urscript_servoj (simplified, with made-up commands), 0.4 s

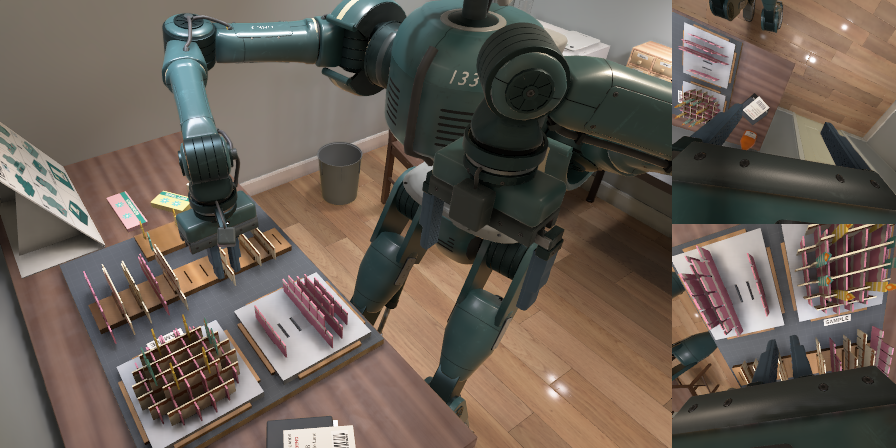R joints 97 30 -103 96 -84 80 -16, 468 -106 151, -1 0 -100, 99 -16 -1, 18. L joints 132 58 -104 103 -63 106 -133, 395 284 383, 0 0 -100, 0 100 0, 110. Torso joints 393. Base. Camera 778 477 771, -53 -56 -64, -73 69 0
right: servoj([1.7001, 0.5207, -1.7953, 1.6715, -1.4598, 1.4037, -0.2851])
right: rq_move(214)
left: servoj([2.3121, 1.0056, -1.8105, 1.8047, -1.0941, 1.8582, -2.3187])
left: rq_move(0)
set_torso([0.393])
set_base([0.000, 0.000, 0.0000])

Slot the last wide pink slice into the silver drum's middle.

right: servoj([1.6753, 0.5656, -1.7925, 1.3953, -1.4485, 1.4266, -0.6023])
